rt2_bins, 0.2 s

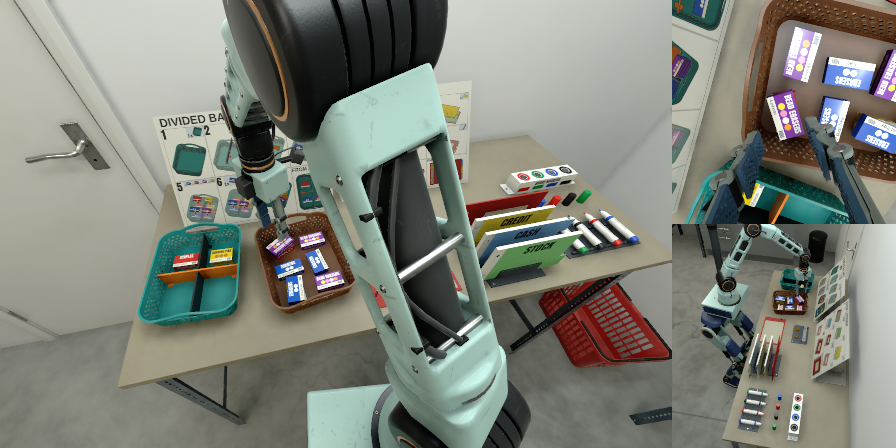R 453 237 104, 0 1 -100, -72 -69 -1, 49. Base. Camera -2 127 616, 66 -6 -75, -9 -100 0

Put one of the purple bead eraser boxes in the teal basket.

0 128 124 125 128 128 131 164 128 128 128
